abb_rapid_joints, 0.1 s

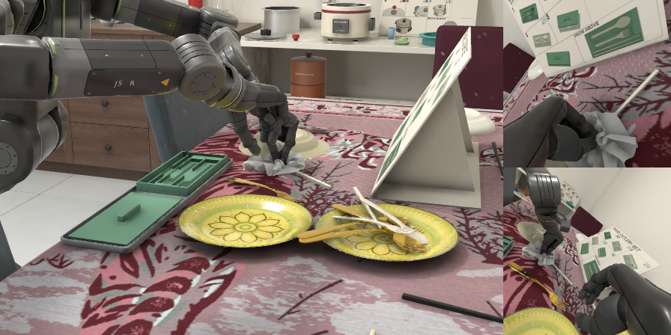R joints 65 80 -68 114 112 -32 -37, 460 -253 888, 21 27 -94, 57 75 34, 19, tips 15 30 125, 24 64 126, 6 64 125, -10 40 66, -22 39 60. L joints 77 18 -93 101 35 -94 105, 494 28 769, 1 0 -100, -94 -35 0, 0, tips 15 -41 125, 25 -50 126, 3 -46 125, -10 -43 56, -22 -42 51. Torso joints 227. Base. Camera 479 -1302 1197, -3 95 -32, 100 3 -1
T_ROB_R: MoveAbsJ [65.0,79.6,-68.1,114.0,112.0,-32.4,-37.0], vmax, fine, tool0;
T_ROB_R: g_MoveTo 18.7;
T_ROB_R: Set_thumb [15.0,30.0,124.6];
T_ROB_R: Set_index [23.6,63.7,125.6];
T_ROB_R: Set_middle [6.3,63.6,125.4];
T_ROB_R: Set_ring [-9.7,40.3,66.2];
T_ROB_R: Set_little [-21.6,38.8,59.9];
T_ROB_L: MoveAbsJ [77.0,17.9,-93.1,100.8,34.5,-94.3,105.1], vmax, fine, tool0;
T_ROB_L: g_MoveTo 0.0;
T_ROB_L: Set_thumb [15.1,-40.9,125.0];
T_ROB_L: Set_index [24.5,-50.4,125.8];
T_ROB_L: Set_middle [3.1,-46.0,125.1];
T_ROB_L: Set_ring [-10.4,-42.6,56.1];
T_ROB_L: Set_little [-21.9,-42.0,50.9];
Set_torso [226.6];
Set_base [0.0,0.0,0.0];

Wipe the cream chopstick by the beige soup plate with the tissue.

T_ROB_R: MoveAbsJ [65.0,79.6,-68.1,113.9,112.1,-32.4,-37.1], vmax, fine, tool0;
T_ROB_R: g_MoveTo 19.1;
T_ROB_R: Set_thumb [15.2,29.2,124.1];
T_ROB_R: Set_index [23.6,63.5,125.4];
T_ROB_R: Set_middle [6.3,64.0,125.3];
T_ROB_R: Set_ring [-9.8,40.4,66.6];
T_ROB_R: Set_little [-21.3,39.3,59.8];
T_ROB_L: MoveAbsJ [76.9,18.4,-93.1,101.2,34.6,-94.5,105.1], vmax, fine, tool0;
T_ROB_L: Set_thumb [17.2,-60.3,117.5];
T_ROB_L: Set_index [21.2,-41.2,122.2];
T_ROB_L: Set_middle [4.8,-39.2,121.0];
T_ROB_L: Set_ring [-10.1,-42.2,56.2];
T_ROB_L: Set_little [-21.4,-41.7,50.4];
Set_base [0.0,-0.1,0.0];
